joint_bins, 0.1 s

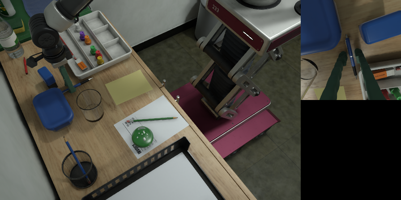R joints 14 79 6 43 -7 58 -10, 724 -150 23, -2 0 -100, 1 -100 0, 20. Torso joints 291. Camera 785 486 799, -29 -46 -84, -84 54 0

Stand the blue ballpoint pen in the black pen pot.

128 129 128 127 128 128 128 55 128
